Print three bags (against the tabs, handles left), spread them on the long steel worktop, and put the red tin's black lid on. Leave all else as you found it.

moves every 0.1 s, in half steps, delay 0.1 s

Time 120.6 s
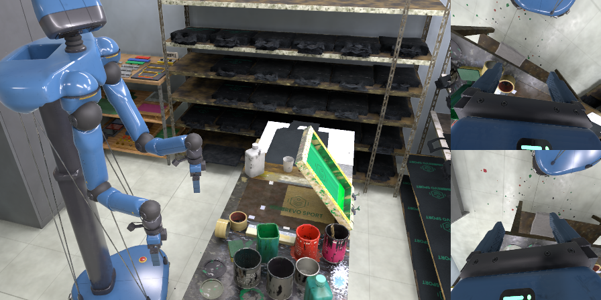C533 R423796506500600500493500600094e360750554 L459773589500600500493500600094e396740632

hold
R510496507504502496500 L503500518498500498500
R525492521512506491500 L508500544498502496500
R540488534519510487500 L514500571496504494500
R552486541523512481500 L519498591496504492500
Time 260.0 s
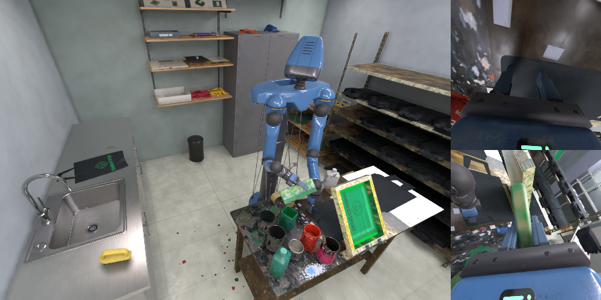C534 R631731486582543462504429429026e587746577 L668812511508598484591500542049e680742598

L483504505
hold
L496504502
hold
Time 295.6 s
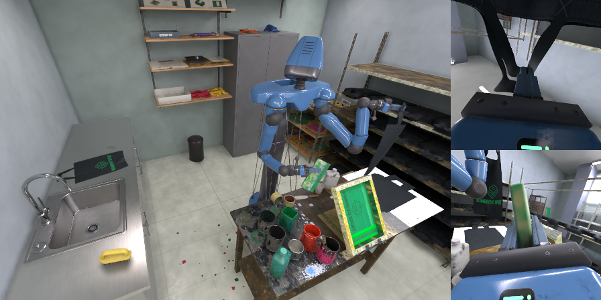C534 R660714515595475480472464411026e581744602 L782624557597504475525500597002e734700561

hold
hold
hold
hold
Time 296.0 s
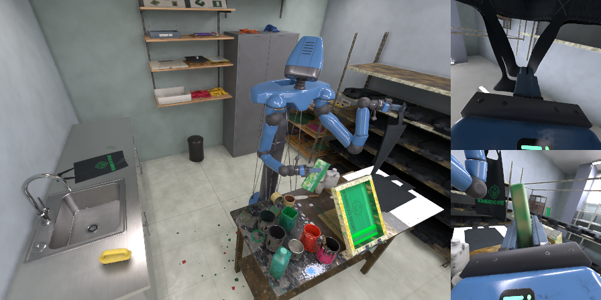C534 R660714515595475480472464411026e581744602 L783624557597504475525500597002e734700561

hold
hold
hold
hold
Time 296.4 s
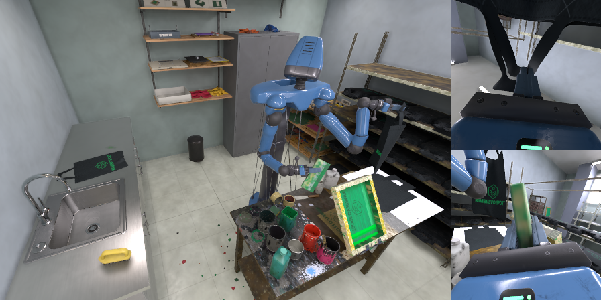C534 R660714515595475480472464411026e581744602 L783624557597504475525500597002e734700561

hold
B499500500
B495498498
B487494494
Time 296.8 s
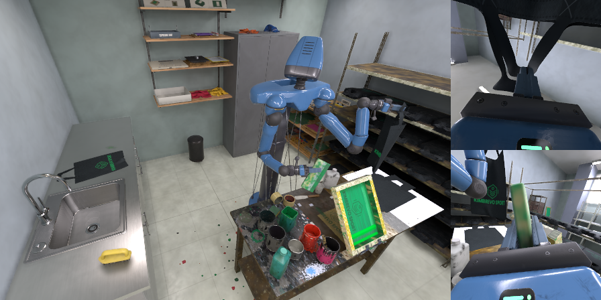C534 R660714515595475480472464411026e581744602 L782624557597504475525500597002e734700561

B476490489
B465487484
B456484480
B449482477
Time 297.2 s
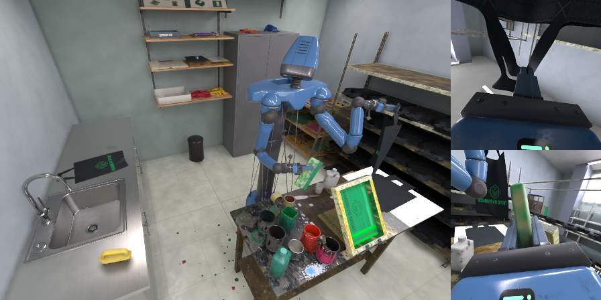C534 R648715523594476476468464412026e573744611 L772624559596505471529499596002e725700565

B445480475
B443479474
B443479474
B445480474
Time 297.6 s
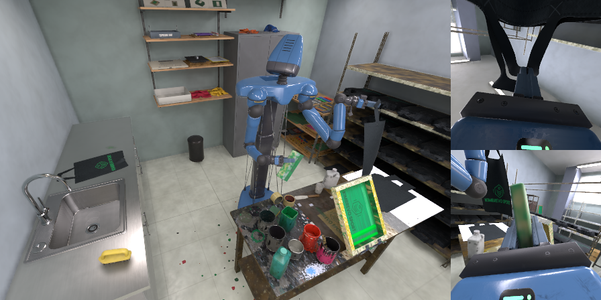C534 R621714542592475469461464415026e555744634 L747624570593504464536500593002e703700577

B449482476
B454484479
B462486482
B472489486
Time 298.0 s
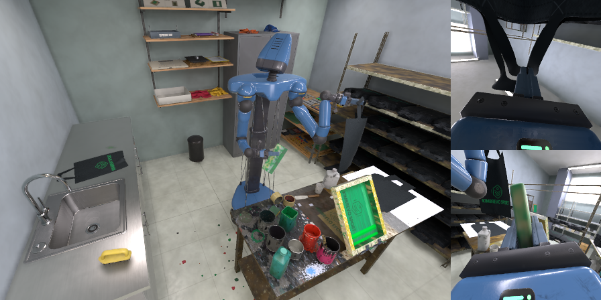C534 R599714561589475462455464418026e540744658 L727623579590504457543500590002e683700590

B482493492
B493497496
B500497495
B502491488
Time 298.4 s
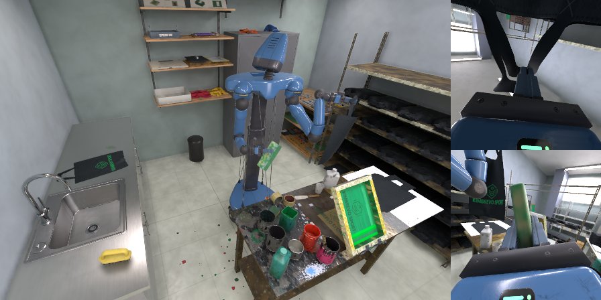C534 R592714567588475460453464419026e534744668 L721623582589504455545500589002e675700596

B501484478
B501477468
B500470459
B500464451
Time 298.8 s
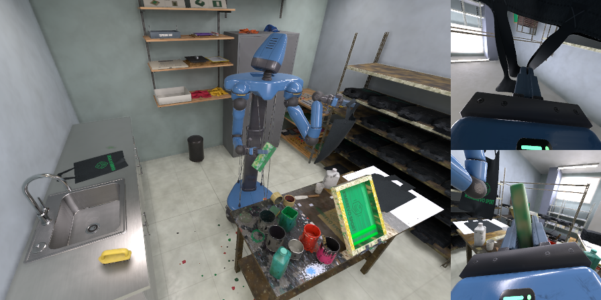C534 R578714564585476453447464423026e528744669 L708624568585505448552500585002e664700588

B501460445
B501456439
B501452432
B501450428
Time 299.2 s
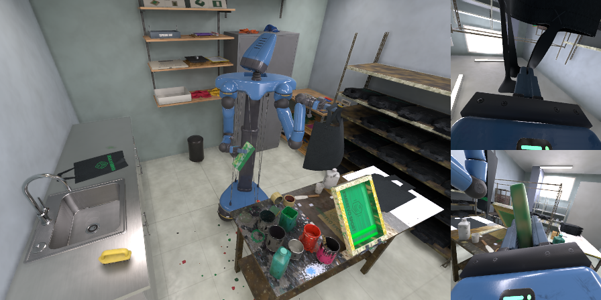C534 R539714564575475439435464434026e510744676 L667624545575504434566500575002e630700573

B501447425
B501445422
B500444421
B500445422
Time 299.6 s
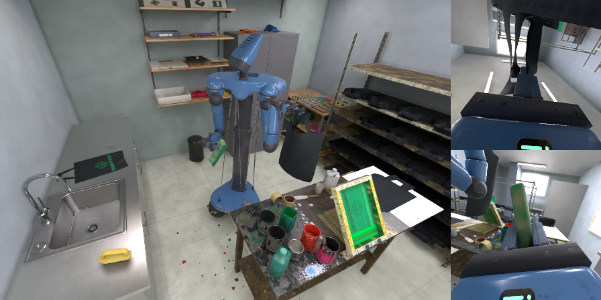C534 R489714574559475423421464451026e488744689 L609624526557504418582500557002e582700562

B501446424
B501448426
B501451430
B501454435
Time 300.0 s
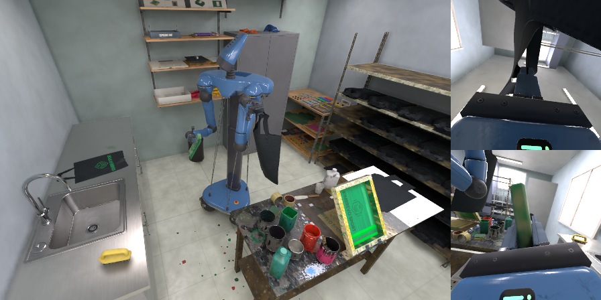C534 R444714596539475411411464471026e470744708 L549624521536504407593500536002e530700562

B501458441
B501463447
B501469455
B502475464
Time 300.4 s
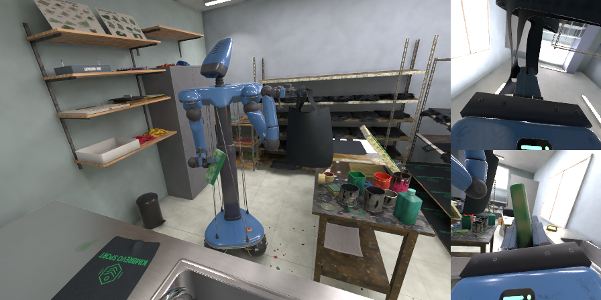C521 R481627541581475446441464428026e442656650 L610536535581504441559499581002e570612558

B502481473
B501487482
B500494491
B501499496
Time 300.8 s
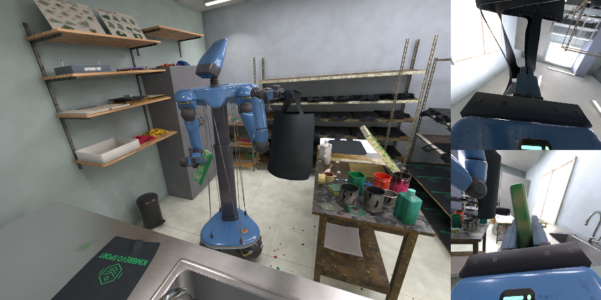C521 R465627542576475441436464432026e433656654 L593536526576504435565500576002e553612551

B504502494
B507502487
B510503481
B513503475
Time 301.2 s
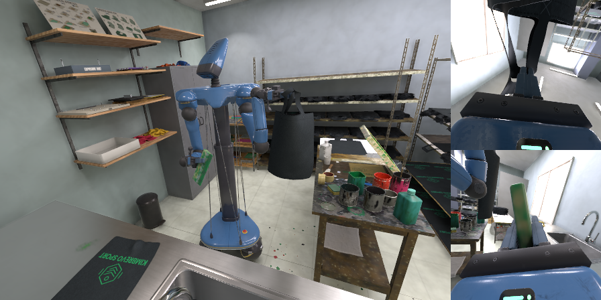C521 R464626541575475438434463434026e433656654 L592536521574504433567500574002e551612548

B516504469
B518505463
B520506458
B523507454
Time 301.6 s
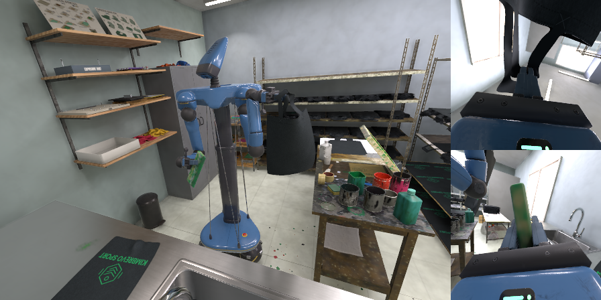C521 R453626535568475431427464442026e435656652 L578536503567504426574500567002e542612535

B526507449
B528508444
B530508439
B532509436
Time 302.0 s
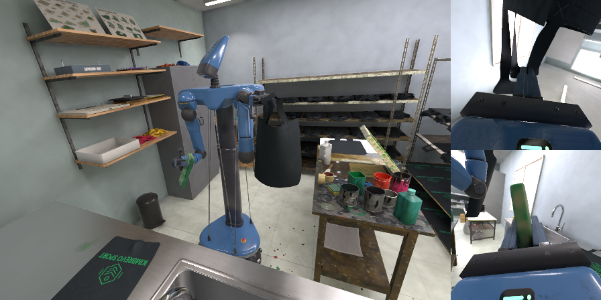C521 R438626530556475421419464454026e438656648 L556536478554504416584500554002e525612516

B534509433
B536509430
B537509427
B538509425
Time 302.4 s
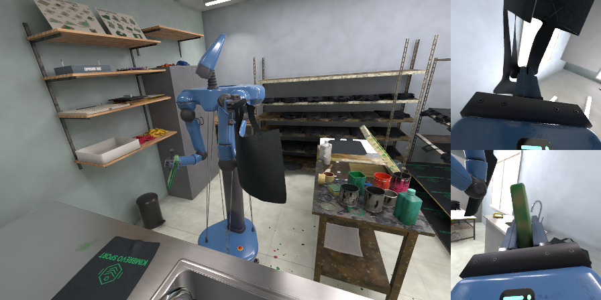C521 R415626527538475411411464472026e441656642 L520536451535504406594500535002e499612495

B538510423
B539510422
B540510422
B540510422
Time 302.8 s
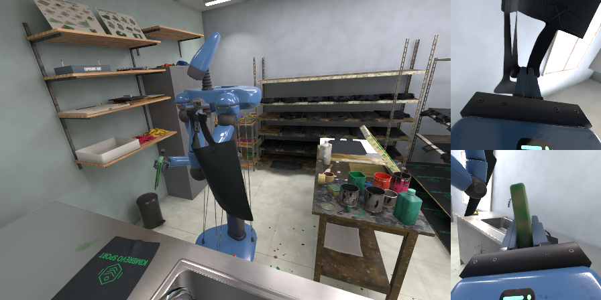C521 R390626529515475404407464495026e442656635 L473536430511504401599500511002e464612479

B539510421
B539510422
B539510424
B538509426
